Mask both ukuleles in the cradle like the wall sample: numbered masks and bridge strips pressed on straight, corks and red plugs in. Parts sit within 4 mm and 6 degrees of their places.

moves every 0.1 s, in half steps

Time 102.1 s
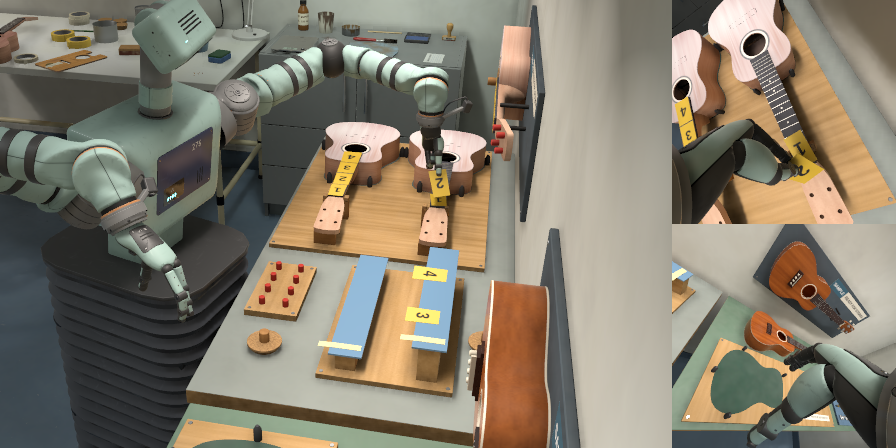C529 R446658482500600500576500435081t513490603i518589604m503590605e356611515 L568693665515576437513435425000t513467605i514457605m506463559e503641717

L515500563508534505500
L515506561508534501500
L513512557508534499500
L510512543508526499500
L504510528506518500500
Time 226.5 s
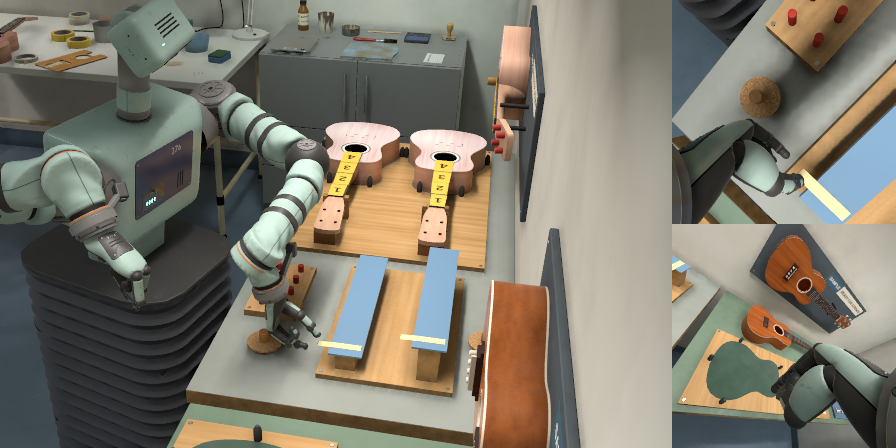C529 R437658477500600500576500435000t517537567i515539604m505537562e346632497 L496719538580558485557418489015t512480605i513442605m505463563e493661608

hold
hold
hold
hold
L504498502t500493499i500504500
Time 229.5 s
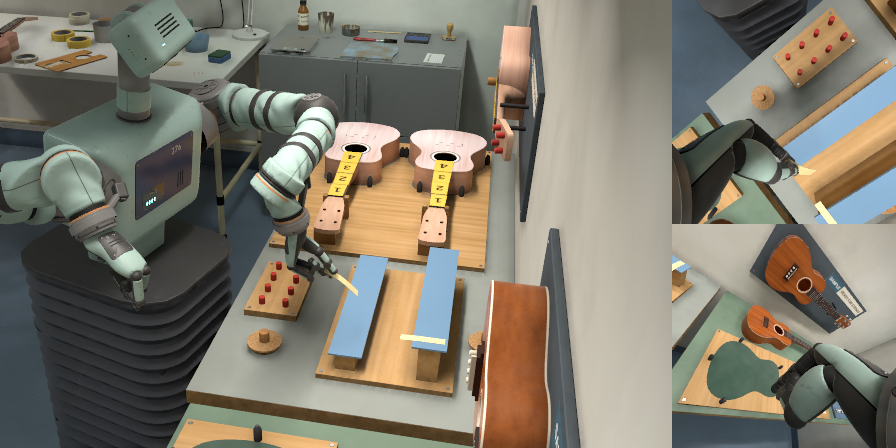C529 R437658477500600500576500435000t517537567i515539604m505537562e346632497 L505687545582557499557418499000t512466605i514457606m505463558e497639614

hold
hold
L501496514498496500500
L504496530498488500500
L511498555498478500500
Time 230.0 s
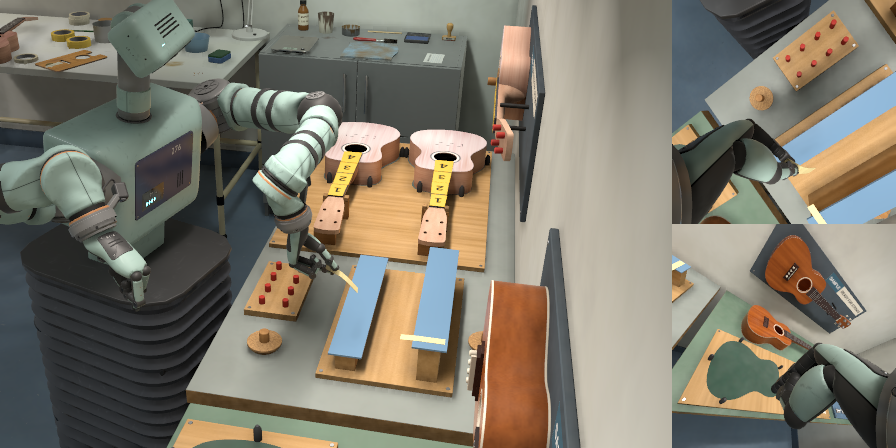C529 R437658477500600500576500435000t517537567i515539604m505537562e346632497 L506687549582557503557418503000t512466605i514457606m505463558e499639616

L516498577498470502500e536508551
L519496591496462502500
L522498601496458502500
L523498605498458502500
L523496605498456504500
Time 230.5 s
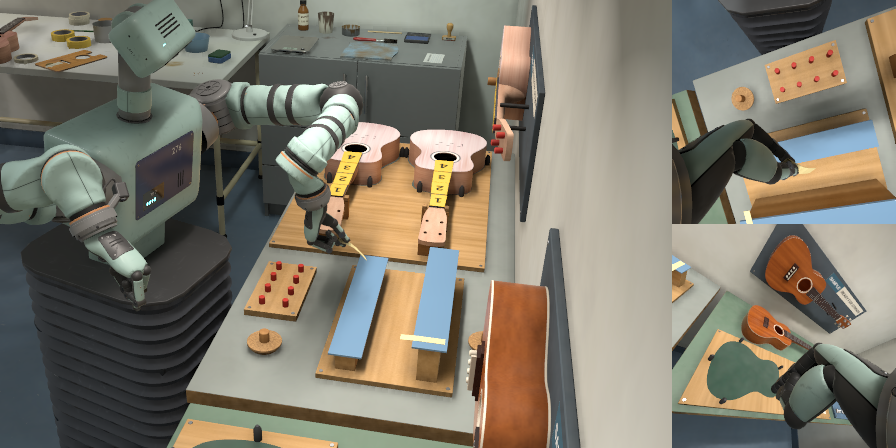C529 R437658477500600500576500435000t517537567i515539604m505537562e346632497 L512687576575560529554420526000t512466605i514457606m505463558e509640634

L523496605496456504500
L523498605496456502500
L523498605498456502500
L523498606498456502500
L525498606498456504500
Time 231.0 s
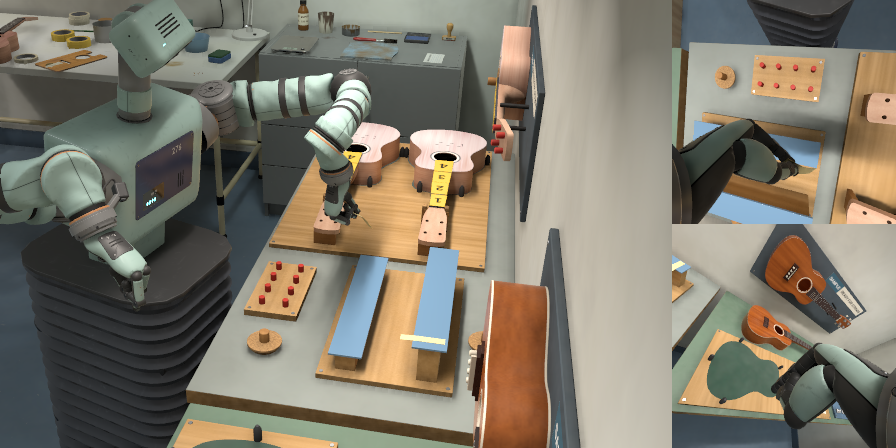C529 R437658477500600500576500435000t517537567i515539604m505537562e346632497 L518687604556563554540422549000t512466605i514457606m505463558e515641659

L525496606498456504500
L525496606498456502500
L525498606496456502500
L525498604496458502500
L523496605498458502500
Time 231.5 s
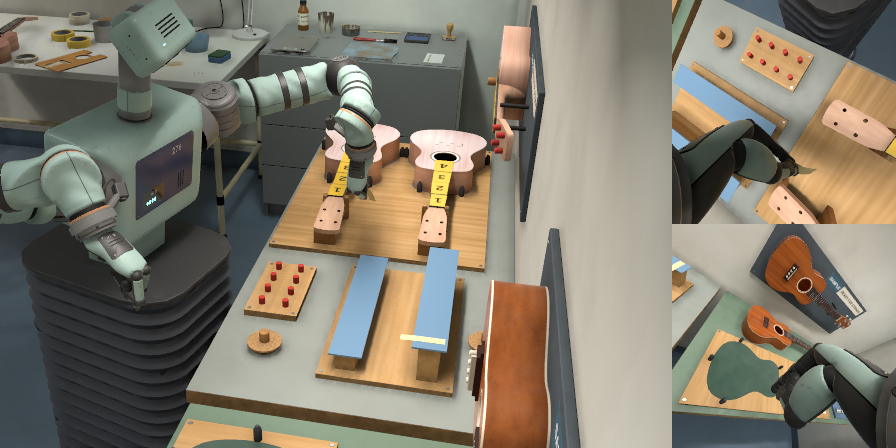C529 R437658477500600500576500435000t517537567i515539604m505537562e346632497 L524687630532566568522425563000t512466605i514457606m505463558e510642686

L521496607498456500500
L515498607498456500500
L507498608498458498500
L503498606498458498500
L499498606498458498500
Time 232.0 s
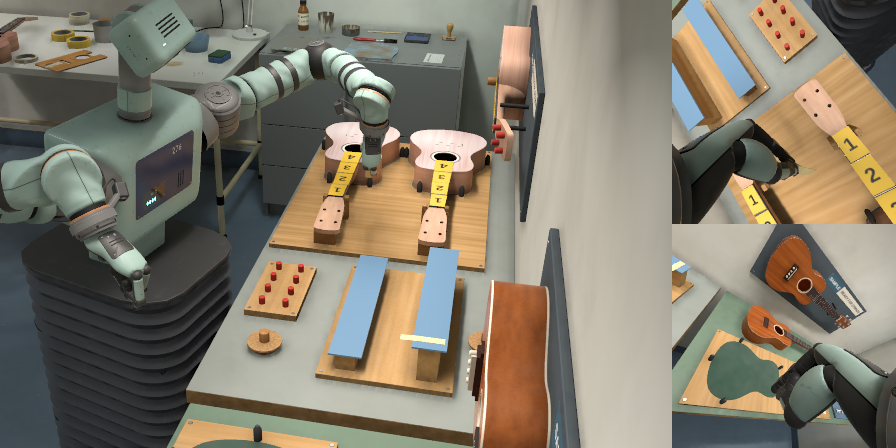C529 R437658477500600500576500435000t517537567i515539604m505537562e346632497 L527687662500568573492427568000t512466605i514457606m505463558e497640710

L497498607500458496500
L497498609500458496500
L497500609498458496500
L495500607498458496500
L495498609500458496500
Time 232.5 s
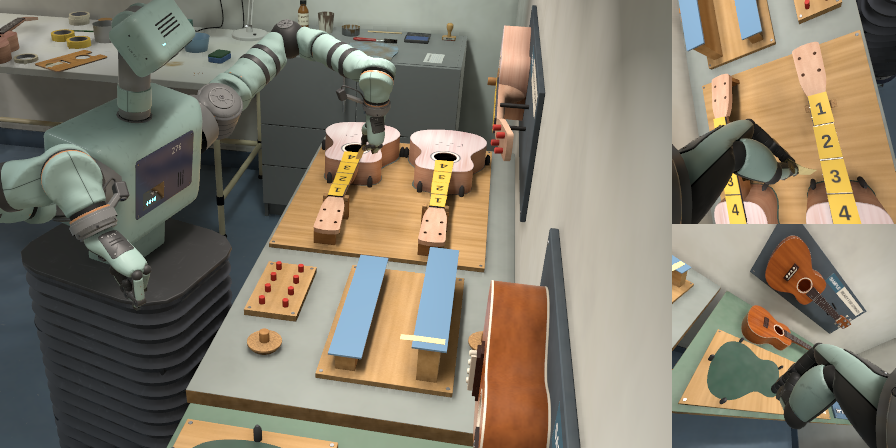C529 R437658477500600500576500435000t517537567i515539604m505537562e346632497 L525688689476570567465429562000t512466605i514457606m505463558e477632724

L497498609500460496500
L497498609500460496500
L495498609498458496500
L495498609498458496500
L497498609500458496500
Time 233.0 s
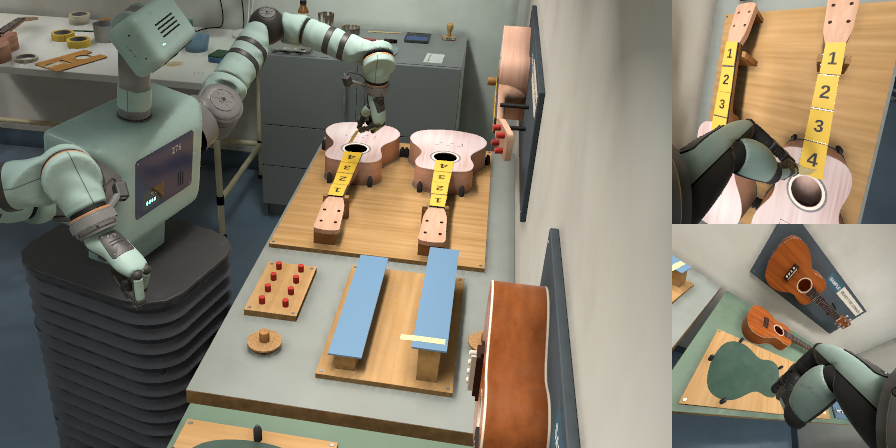C529 R437658477500600500576500435000t517537567i515539604m505537562e347632497 L524688721452573549440432542000t512466605i514457606m505463558e464625727

L497498609500458496500
L495498609500460496500
L495500609500460496500
L497504607500460496500
L498508602500460496500
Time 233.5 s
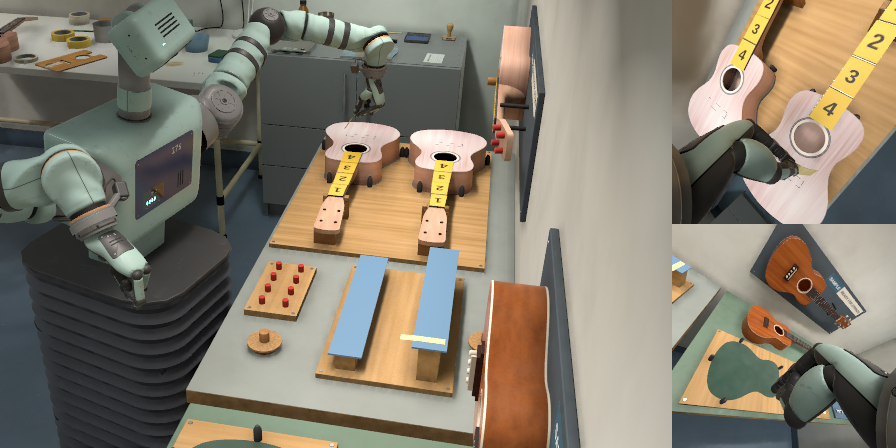C529 R437658477500600500576500435000t517537567i515539604m505537562e347632497 L523689751439575526426435516000t512466605i514457606m505463558e464625727

L505518590500462496500
L510526575502468496500
L510524553502478498500
L507516532502488500500
L501506514502494500500
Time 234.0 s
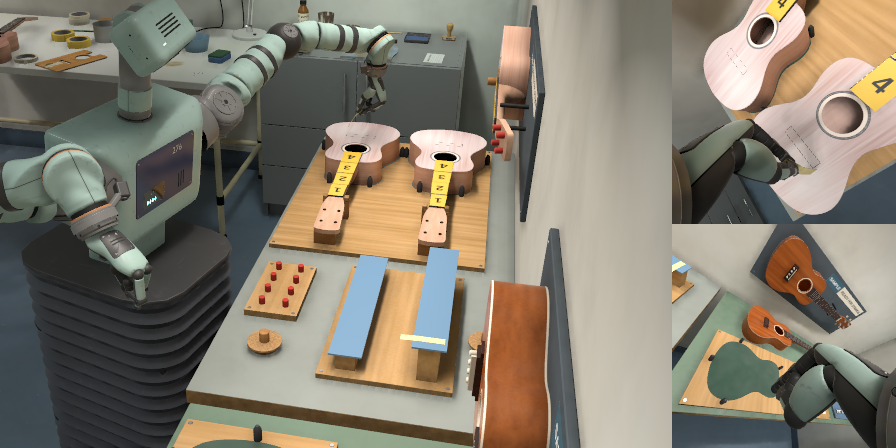C529 R437658478500600500576500435000t517537567i515539604m505537562e347632497 L525695766436576511423436498000t512466605i514457606m505463558e473634726

hold
L498496498
hold
hold
hold
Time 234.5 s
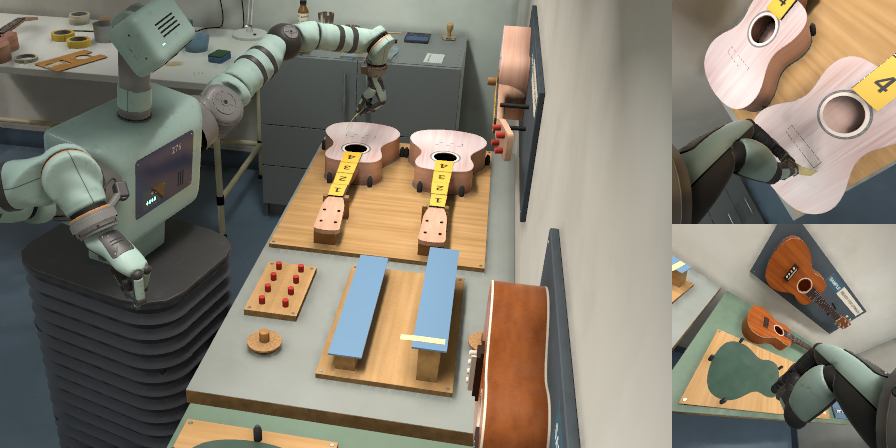C529 R437658478500600500576500435000t517537567i515539604m505537562e347632497 L525694766436576512423436498000t512466605i514457606m505463558e474634726

L498498498
L498498496
L498496496
hold
hold
hold
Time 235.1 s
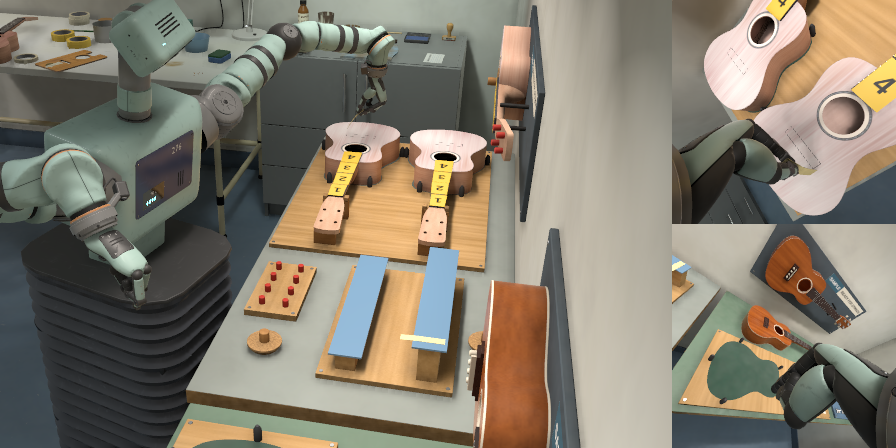C529 R437658478500600500576500435000t517537567i515539604m505537562e347632497 L525695766436576512423436498000t512466605i514457606m505463558e474634726

L494504498
L494512497
L502518496500498498500
L512520495
L520520494500500496500
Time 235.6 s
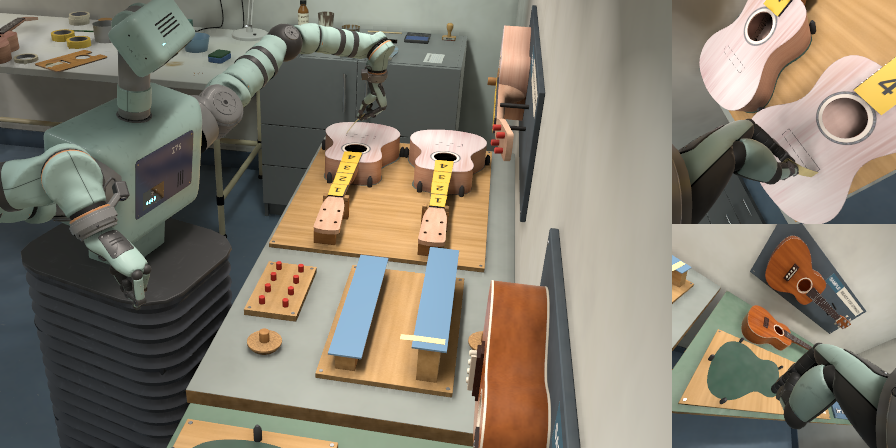C529 R437658478500600500576500435000t517537567i515539604m505537562e347632497 L526699765437577511423437497000t512466605i514457606m505463558e475635726

L522520494500500494500
L516516497499500492500
L508512499499500490500
L502504500499500492500
hold
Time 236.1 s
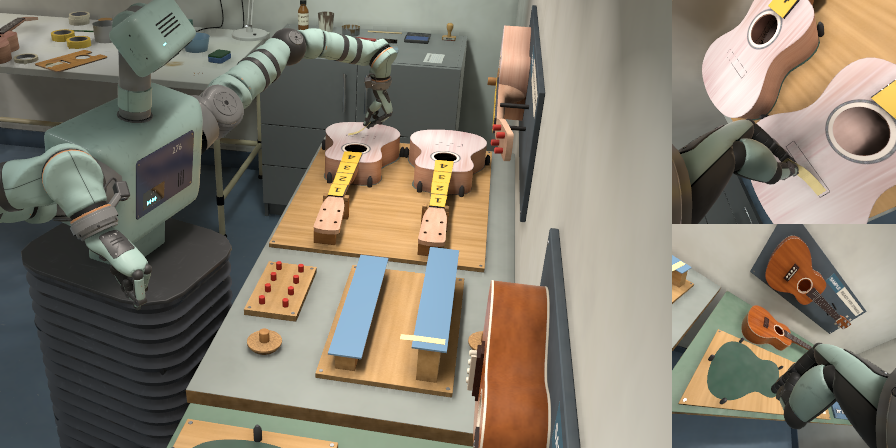C529 R437658478500600500576500435000t517537567i515539604m505537562e347632497 L530703764442581510419442497000t512466605i514457606m505463558e476637726

hold
hold
L498504498498502494500
L496510496495502488500
L496512498494502478500
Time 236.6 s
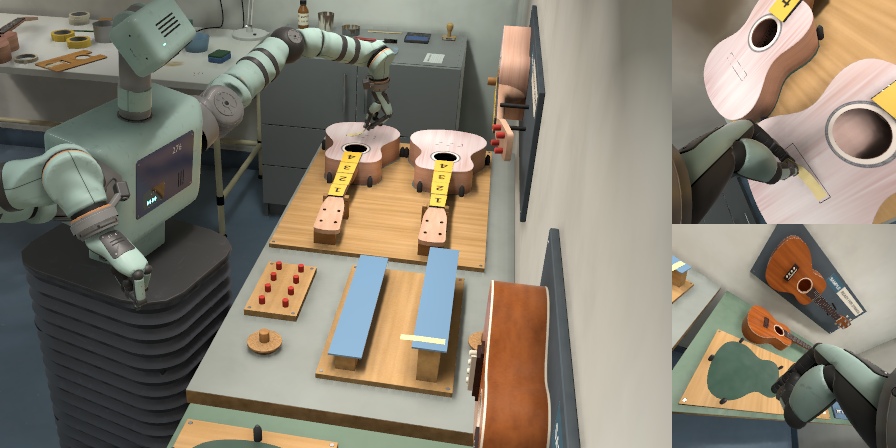C529 R437658478500600500576500435000t517537567i515539604m505537562e347632497 L531705764446583509416445499000t512466605i514457606m505463558e475636726

L498512498493500468500
L496510500493500464500
L494508500493500462500
L494504500493500462500e459480509
L494500500493500464500
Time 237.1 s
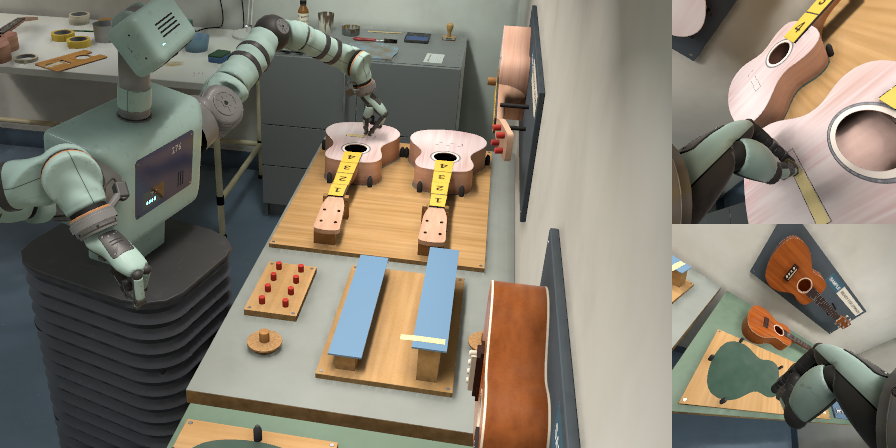C529 R437658477500600500576500435000t517537567i515539604m505537562e347632497 L531709764475597504403475502000t512466605i514456606m505463558e465629728

L494500500493500464500
L494502500495500464500
L492502501495500464500
L494504500493500466500
L496508502494500472500
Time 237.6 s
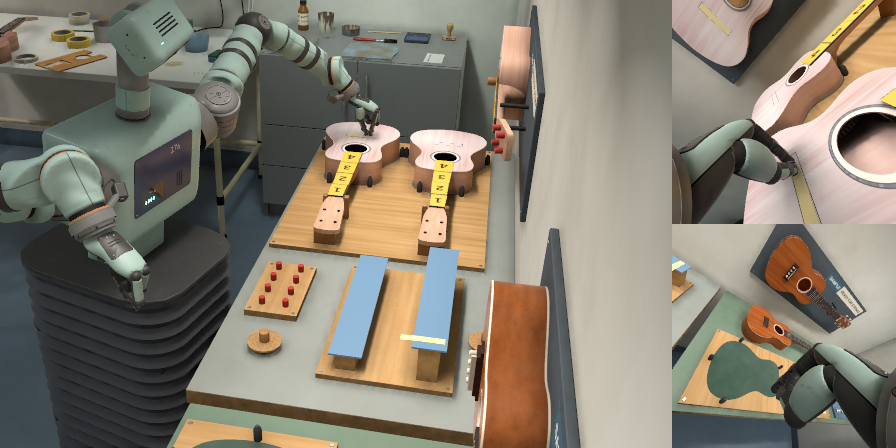C529 R436658477500600500576500435000t517537567i515539604m505537562e347631497 L530709763508600499400508502000t512466604i514455606m505463558e454630732

L498510502496500480500
L502510502497500490500
hold
hold
L504508500
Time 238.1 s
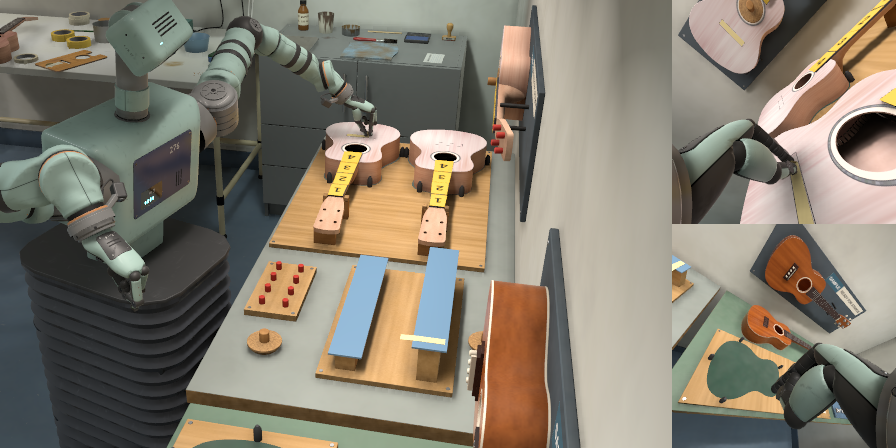C529 R436658477501600500576500435000t517537567i515539604m505537562e347632497 L530709764517599496401517501000t512464604i513453606m505463558e450632733

hold
L504506500t500501500i500499500
Lt501500500
Lt501500500i500497501
hold
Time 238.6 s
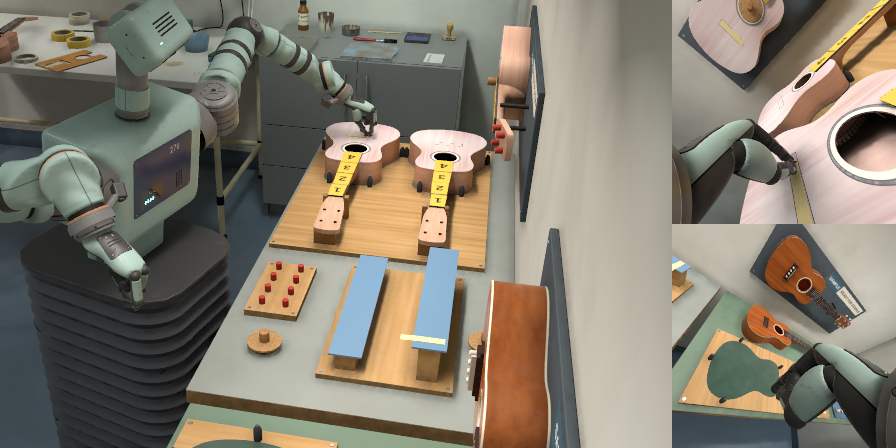C529 R436658477501600500576500435000t517537567i515539604m505537562e347632497 L530710763517599497401517501000t512464604i513452607m505463558e450632733

Li500497500
Li500497500
Lt500501500
Li500497500
hold
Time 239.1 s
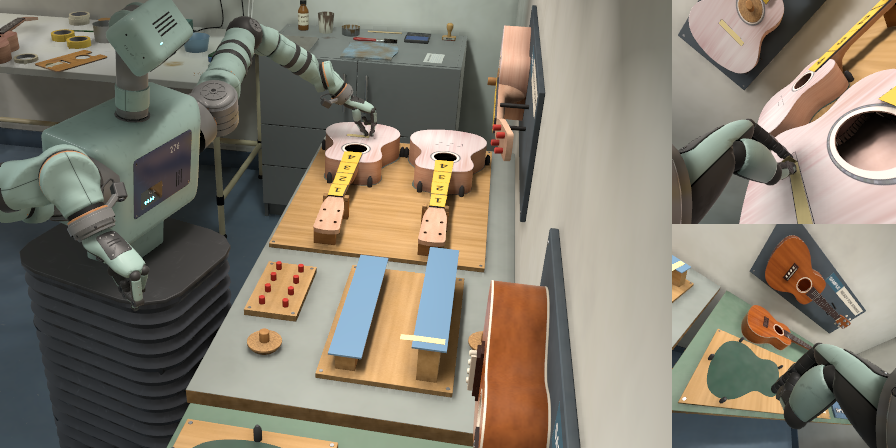C529 R436658477501600500576500435000t517537567i515539604m505537562e347632497 L530710763517599497401517501000t512463603i514449607m505463558e449632733

hold
hold
Li500480501
L504506502
L502506502i499480500
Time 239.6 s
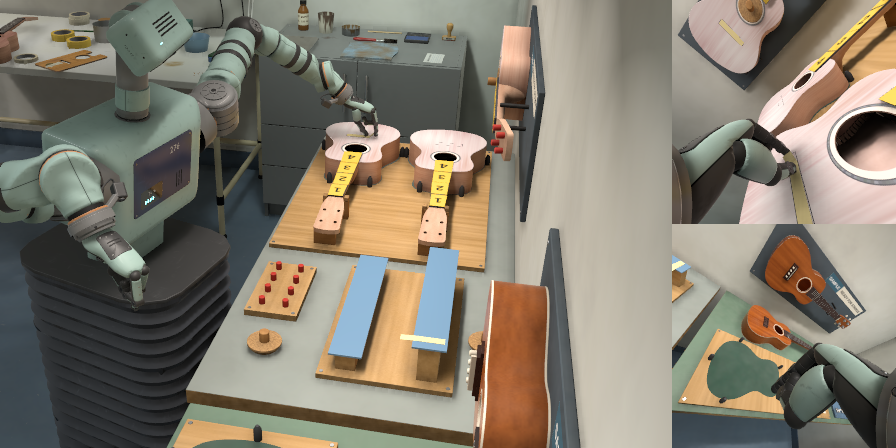C529 R436658477501600500576500435000t517537567i515539604m505537562e347632497 L530710763517598497401517501001t512464603i513437608m505463558e449633733

Li499487499
Li499491499
Li500494499
hold
hold
hold
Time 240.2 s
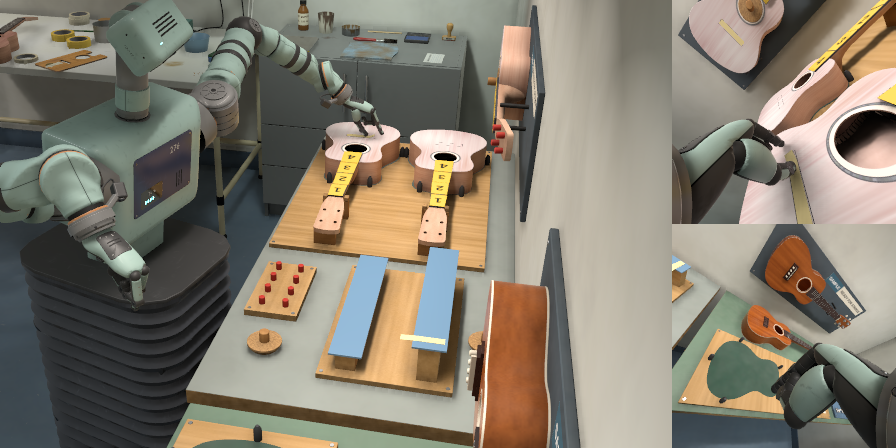C529 R436658477501600500576500435000t517537567i515539604m505537562e347632497 L530710764517598497401517501009t512463603i513419606m505463558e449633733

hold
hold
L508496499
L514490499
L526490498
L530492500i502497499
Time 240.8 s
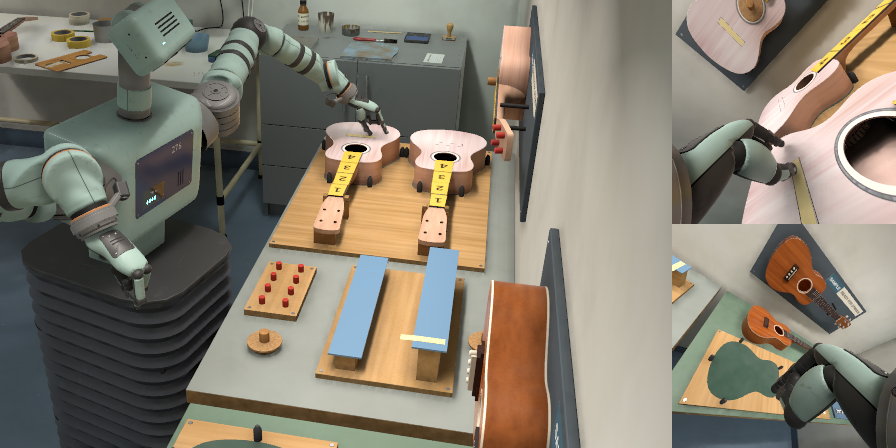C529 R437658478500600500576500435000t517537567i515539604m505537562e347632497 L534709763517599496401517502011t512464604i513419606m505463558e451632733

L520502498i503497499
L506508498i504497499
L496506500i503496499
L494506502
L484504503
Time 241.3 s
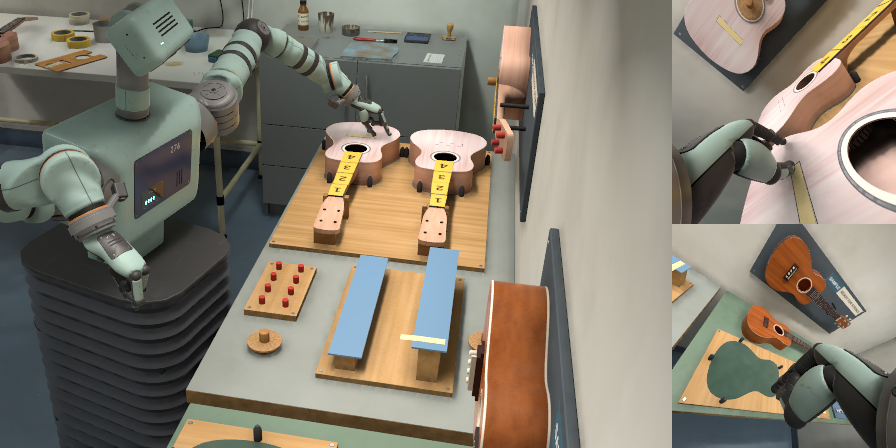C529 R436658477500600500576500435000t517537567i515539604m505537562e347632497 L535710763517598496402517502007t512460602i517418606m505463558e454633733

L474504506e472504504
L466502507
L462500507
L464500507
L464500507
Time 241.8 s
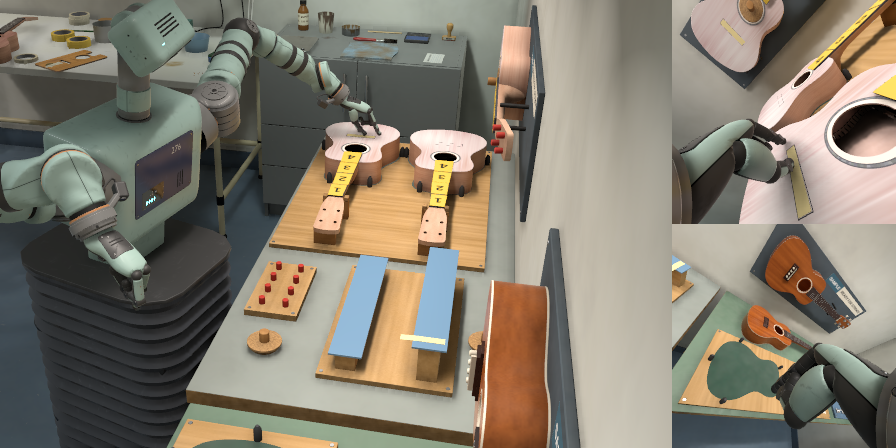C529 R437658477500600500576500435000t517537567i515539604m505537562e347632497 L527710765517598496402517502005t513458601i517418606m505463558e447633734

L464500507
L466500507
L466500507
L466498507
L478488504
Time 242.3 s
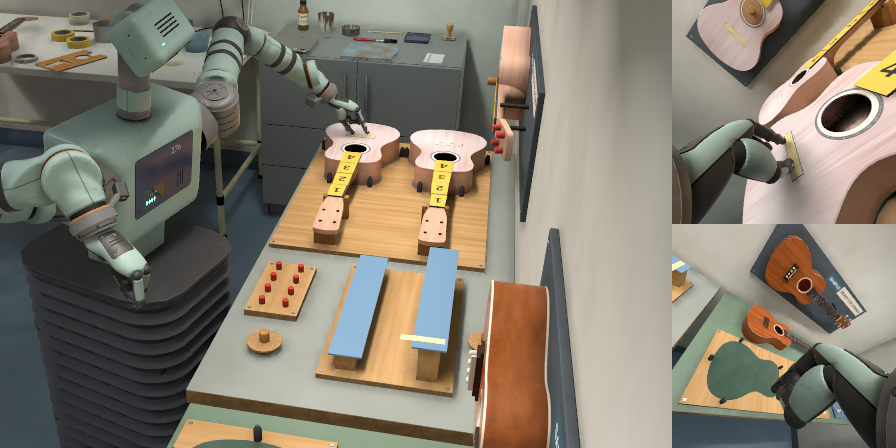C529 R437658477500600500576500435000t517537567i515539604m505537562e347632497 L518710767517598496401517502007t512460602i517417606m505463558e440632734

L492474503500502504500
L498460498501504514500
L501454492504506526500
L503456488505508534500i500497499
L503464488503510536500
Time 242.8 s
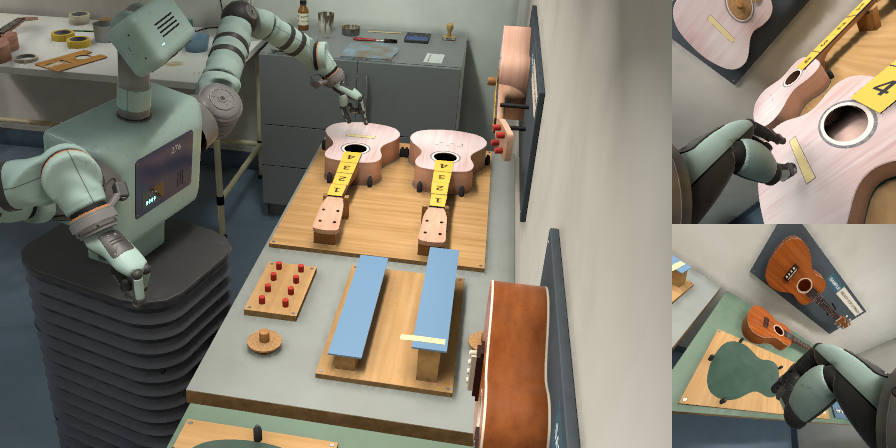C529 R437658477500600500576500435000t517537567i515539604m505537562e347632497 L518700765496600499400496507012t512464604i517417606m505463558e447622729

L503468492503510536500
L501468492503508536500
L499466492503508534500
L501466492503508534500
L501468490505508536500
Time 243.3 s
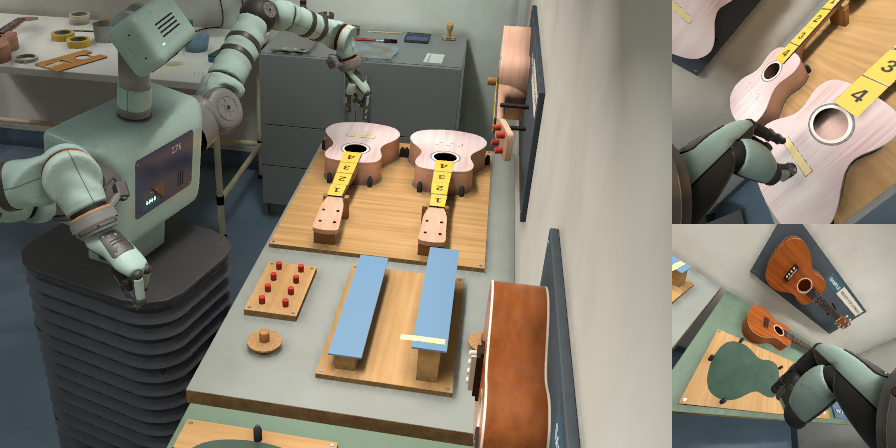C529 R437658478500600500576500435000t517537567i515539604m505537562e347632497 L518692763463593504408463515012t512464604i517416606m505463558e459618725

L501470490505508534500
L500474494502506526500
L498482496501504518500
L498488498501502510500
hold
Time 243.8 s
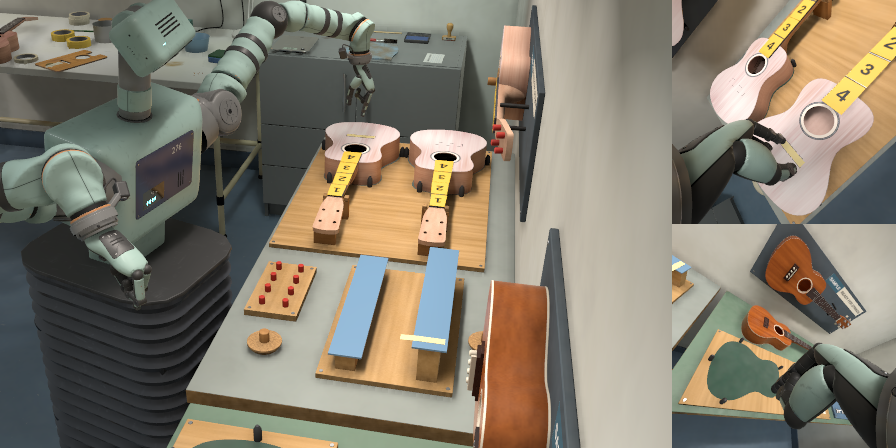C529 R437658478500600500576500435000t517537567i515539604m505537562e347632497 L518687762447584508417447517012t512464604i517416606m505463558e465620723

hold
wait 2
B501499500
B507493500
B518484500
B526477500
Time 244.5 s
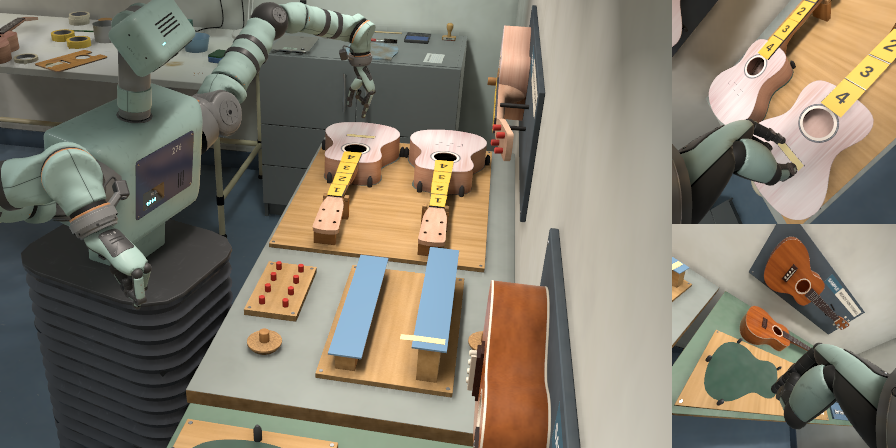C529 R438657475501600499576499435000t517537567i515539604m505537562e348632493 L519688759447585507417447518012t512464604i517416606m505463558e467620719

B527476500
B520482499
hold
L490506519
hold
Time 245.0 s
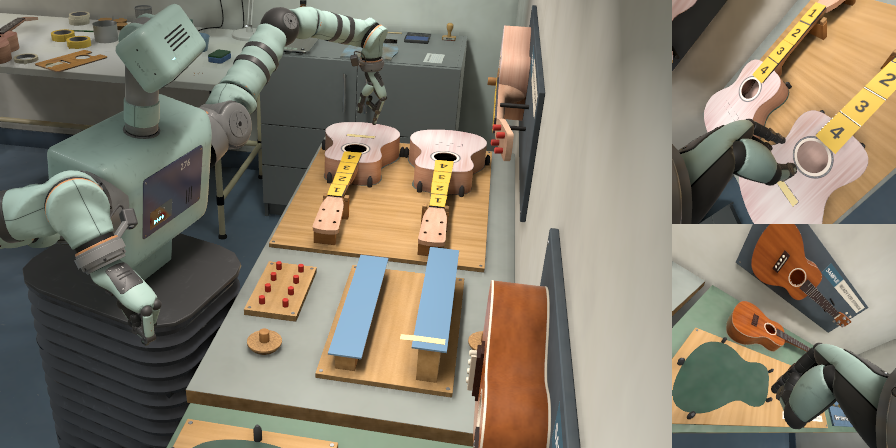C529 R443659461500600501576500435000t517537567i515539604m505537562e352632483 L524686745447584508417446517012t512464604i517416606m505463558e471620709

hold
hold
hold
hold
hold
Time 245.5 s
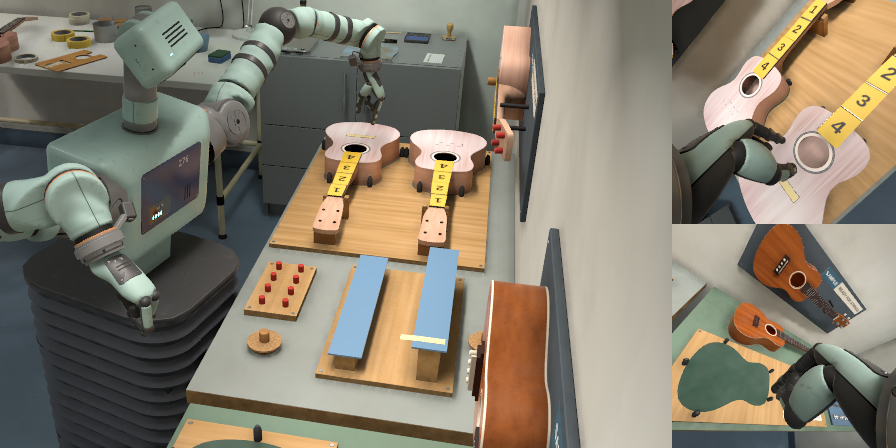C529 R443658462500600501576500435000t517537567i515539604m505537562e352632483 L524687746447584508417446517012t512464604i517416606m505463558e471620709

hold
hold
L498500500
L501504484498504502500
L501514460493512509500e500510506
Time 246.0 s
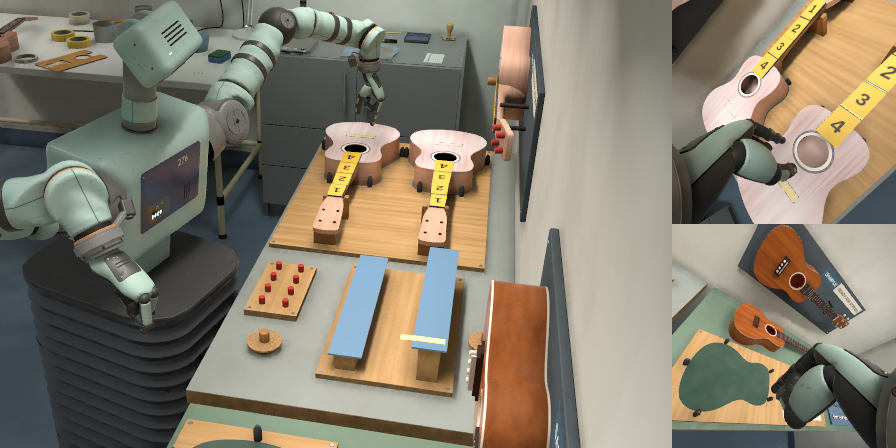C529 R442658463500600500576500435000t517537567i515539604m505537562e352632483 L524688747447584507417447518012t512464604i517416606m505463558e471620709

L500528432485524515500e501518510
L504534405481536518500e505524512
L508530383482548520500e511528511
L511518367486560519500e517530509
L516500358493568517500e522530504
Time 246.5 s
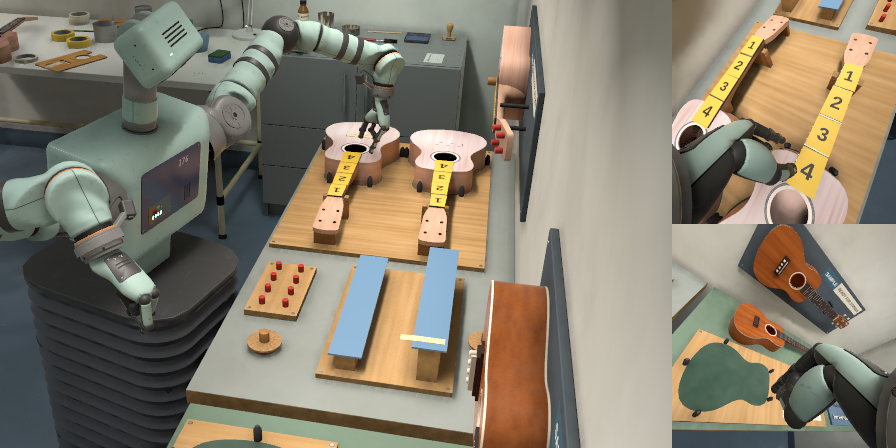C529 R443658463500600500576500435000t517537567i515539604m505537562e352632483 L525696723438577516438439549012t512465604i517416606m505463558e473626711

L521480360503572508500e528528500
L523460370512570497500e530520496
L523446386517564489500e531514491
L520440406519554482500
L516444426518542480500
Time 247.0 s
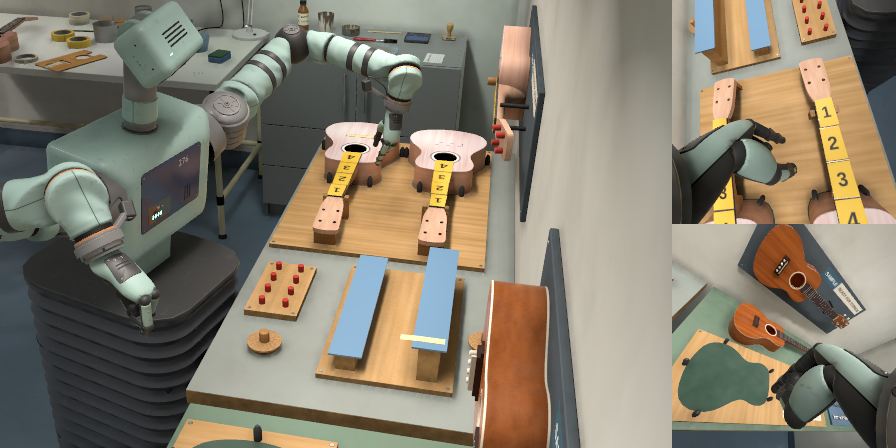C529 R443658463500600500576500435000t517537567i515539604m505537562e352632483 L533685688466572561480431570012t512465604i517416606m505463558e481631710

L510454449515528483500
L506470469507516487500
L501486488
L500494498500502500500
hold
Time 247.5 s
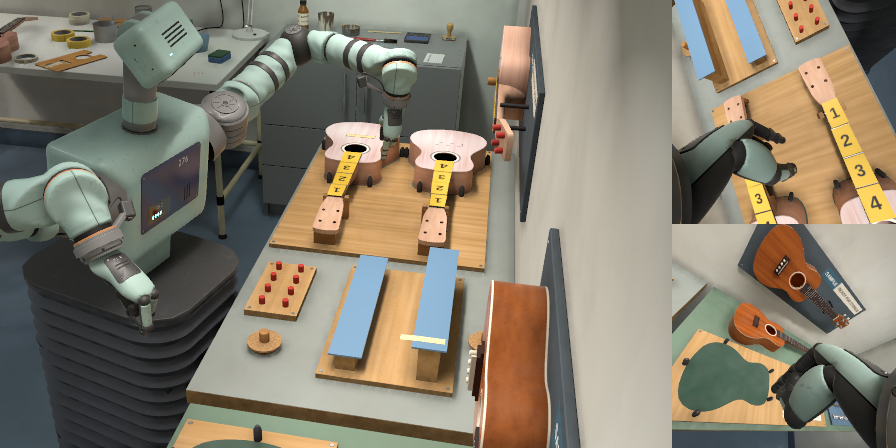C529 R442658463500600500576500435000t517537567i515539604m505537562e352632483 L535679680482569570483428567012t512465604i517416606m505463558e483631708

L498498502500500500500
L496498500t500507501i496500500m500500504
L495500490500504500500t501515501i495506500
L496500476500508500500t501514501i496511500
L496502452502516500500i499510499
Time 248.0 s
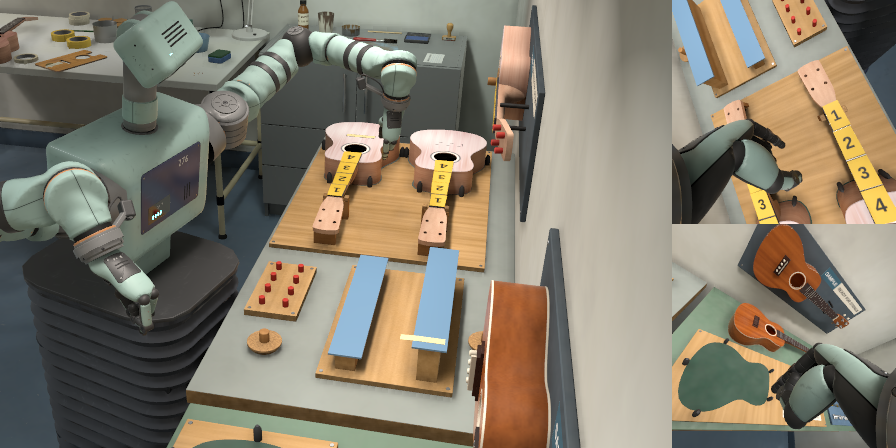C529 R442658463500600500576500435000t517537567i515539604m505537562e352632483 L535679676486569571486428568021t512477605i513424606m505463562e484632708

L494506428502526500500i500509499m500500501
L493510412502534500500i500510500
L492510404502536498500i500512500
L492510400502536498500t500498499i500502500
L492510400502536500500t501487496i501511498m500500498
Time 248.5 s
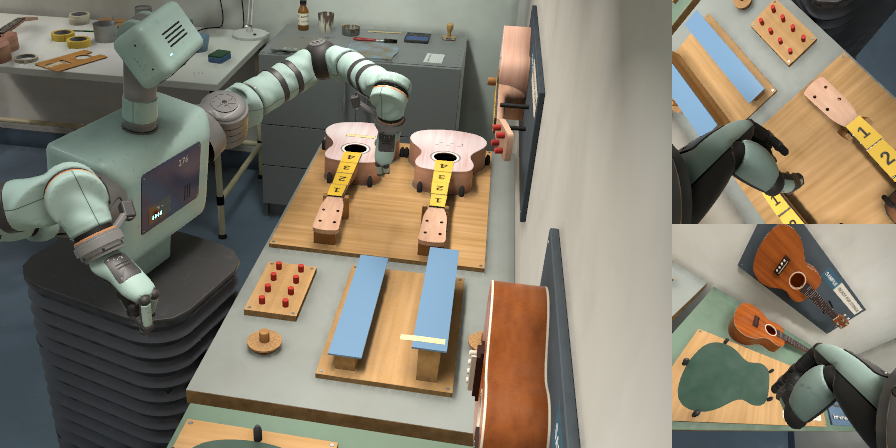C529 R443658463500600500576500435000t517537567i515539604m505537562e352632483 L534682651510567574508426567016t513478604i513436605m505463562e498636699

L490510402502536500500t500501500i500504500m501500500
L490510402502536500500t501493498i501510498m500500499
L492510402502536500500t500507502i500498501m500500501
L492510402502536500500i499499501
L492510402502538500500
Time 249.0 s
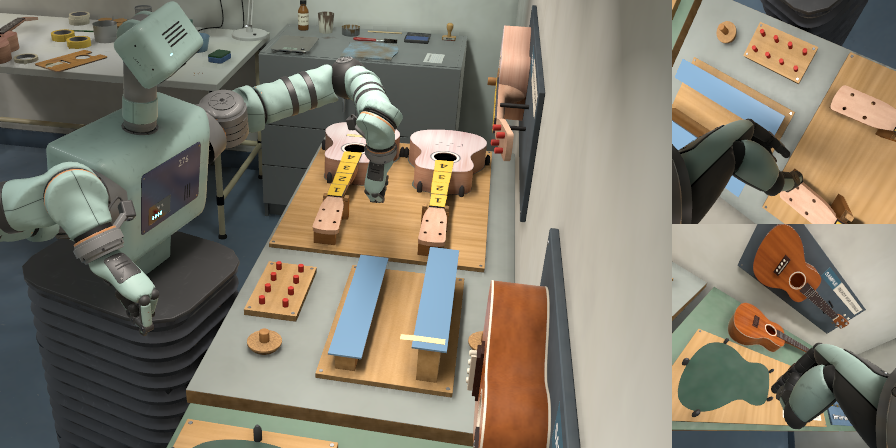C529 R443658463500600500576500435000t517537567i515539604m505537562e352632483 L533686623535565568529424558013t513478605i513441606m505464562e513641679

L492510404502538498500t500503500e533500417
L492510406500536498500e527502415
L492510406500536498500
L492512406500538498500
L494510404500538498500
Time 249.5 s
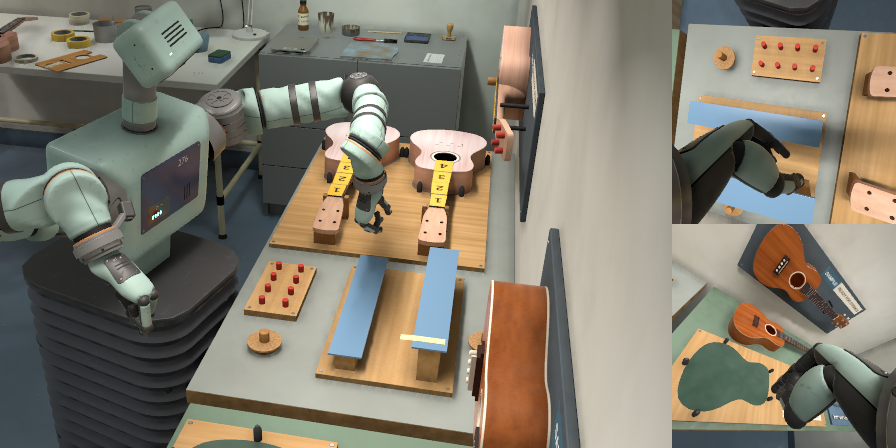C529 R442658463500600500576500435000t517537567i515539604m505537562e352632483 L532689596557563553546422543015t513480604i512441606m505464562e520642655

L494510404500536498500
L494510406500536496500
L494510408500538496500
L494510408500538496500
L494510406500538498500
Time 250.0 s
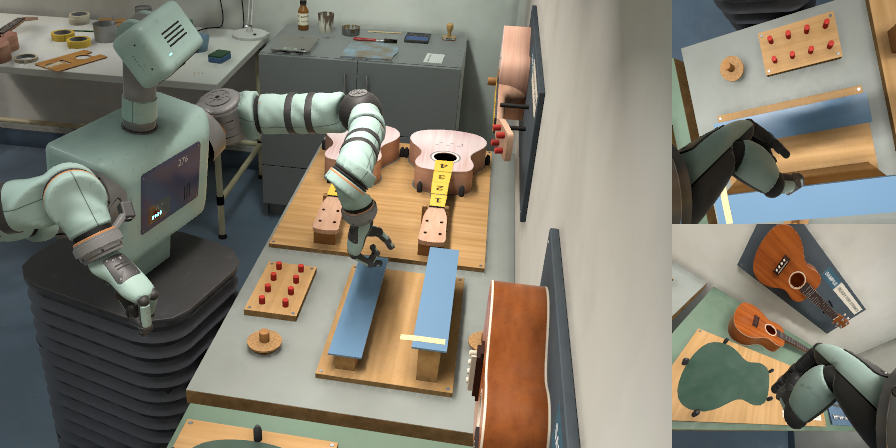C529 R442658462500600500576500435000t517537567i515539604m505537562e352632483 L531692571572561533555421525015t513480604i512441606m505464562e519643632

L494510406500538498500
L496510408500538496500
L496508408498538496500
L497516412498536498500
L501524420500536498500
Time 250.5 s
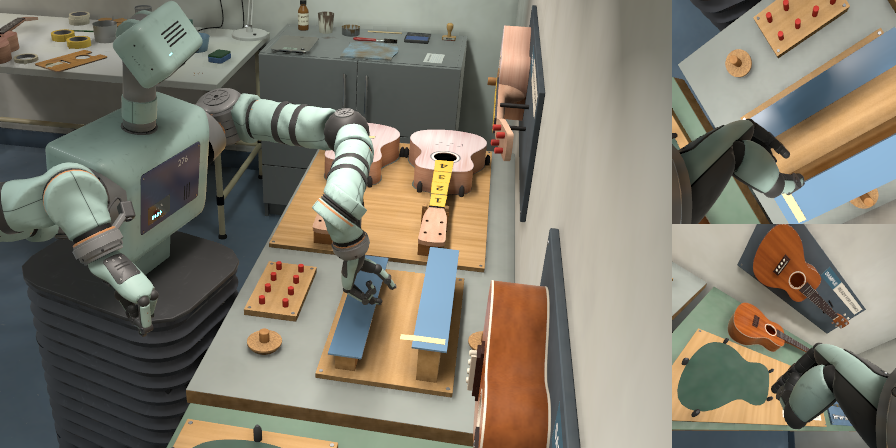C529 R442658462500600500576500435000t517537567i515539604m505537562e352632483 L530697541581559504559419502015t513480604i512441606m505464562e512646611

L509540435500536496500
L512554455498534496500
L512550473498526498500
L511532487498516498500
L506516498498508498500
